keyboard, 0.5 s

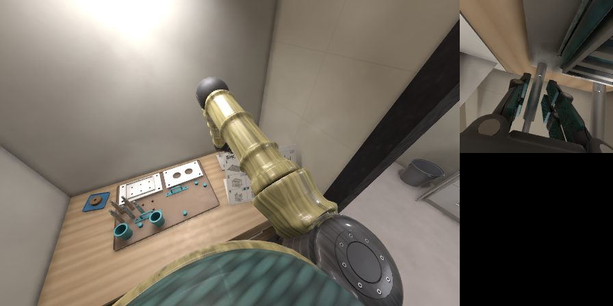R 136 757 790, 85 51 15, -19 2 98, 32. Base. Head -36 43. Camera 828, 0 68 73, 100 0 0

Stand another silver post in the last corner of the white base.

> a44 r29 s8 j1
